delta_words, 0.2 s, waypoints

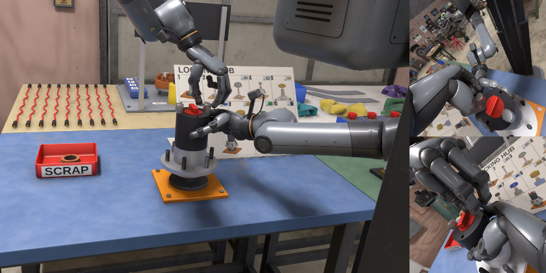R -4 336 930, -95 29 -12, -11 5 99, 76, tips 10 1 123, 28 93 125, 6 95 125, -17 96 121. L 29 268 939, 0 100 -1, -97 0 26, 25, tips 17 -26 123, 25 -67 124, 6 -68 124, -13 -40 67. Base. Camera 505, 3 36 93, 100 -8 0

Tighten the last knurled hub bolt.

R right 2 up 2 tipaway 0 close 15t508542496i500476499m498486499r500495500 L right 2 near 1 ccw 27 open 1t500501500i500500500m500499500r500500499 B500500500
